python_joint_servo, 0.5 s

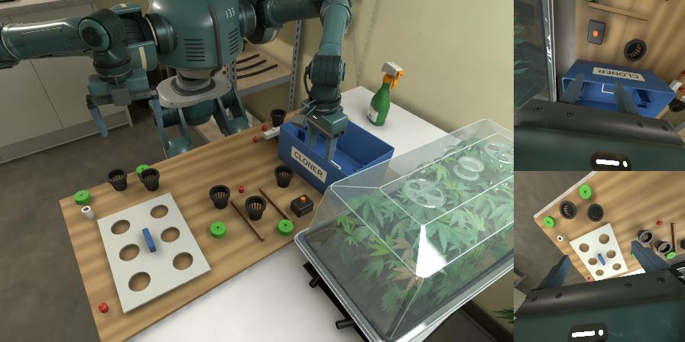R joints 134 73 -112 119 -70 101 -120, 352 -321 260, 1 0 -100, 23 97 0, 110. L joints 112 6 -121 60 -61 81 -45, 569 63 180, 3 8 -100, -100 1 -3, 54. Torso joints 297. Base. Camera 1003 -400 681, -61 39 -68, 53 85 1
right.servo_j([2.334, 1.266, -1.958, 2.082, -1.215, 1.762, -2.103])
right.gripper.move(0.110)
left.servo_j([1.948, 0.101, -2.105, 1.052, -1.071, 1.407, -0.781])
left.gripper.move(0.054)
torso.move(0.297)
base.move(0.000, 0.000, 0.000)

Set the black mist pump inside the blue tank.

right.servo_j([2.335, 1.267, -1.958, 2.084, -1.214, 1.762, -2.102])
left.servo_j([1.684, -0.120, -2.088, 0.632, -1.074, 1.384, -0.909])
